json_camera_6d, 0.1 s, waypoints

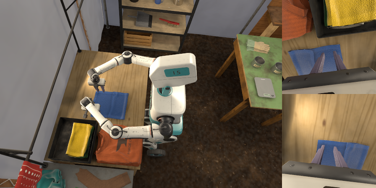R -345 -30 1615, 4 46 89, 100 5 -8, 39. L -361 148 1524, 5 35 93, -100 -5 8, 38. Base. Camera 2304, 6 -45 -89
{"right": {"position": [-0.345, -0.030, 1.615], "rotation": [0.084, -0.885, 0.458, 0.996, 0.054, -0.078], "gripper": 0.039}, "left": {"position": [-0.361, 0.148, 1.524], "rotation": [-0.079, 0.934, -0.348, -0.995, -0.055, 0.078], "gripper": 0.038}, "base": [0.000, 0.000, 0.000]}

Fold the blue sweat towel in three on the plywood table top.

{"right": {"position": [-0.365, -0.029, 1.622], "rotation": [0.083, -0.884, 0.460, 0.994, 0.044, -0.096], "gripper": 0.039}, "left": {"position": [-0.382, 0.150, 1.530], "rotation": [-0.079, 0.930, -0.359, -0.995, -0.051, 0.088], "gripper": 0.038}, "base": [0.000, 0.000, 0.000]}
